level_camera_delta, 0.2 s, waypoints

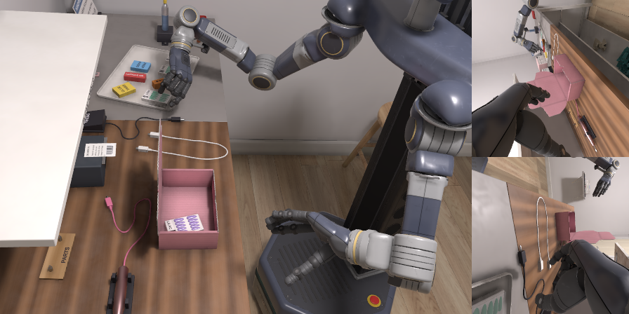R -124 827 1129, -53 78 -34, 52 -1 -85, 37, tips 15 11 125, 15 83 125, 6 44 75, -10 41 66, -21 39 60. L 159 720 516, -83 53 -15, 17 0 -98, 96, tips 15 12 123, 21 -106 124, 4 -106 125, -13 -107 122, -28 -104 102. Base. Camera 904, 7 68 73, 100 -10 0

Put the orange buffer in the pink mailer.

R488503553500498501501t500500500i500500500m500500500r500500500l500500500 L500500500500500500500 B500500500
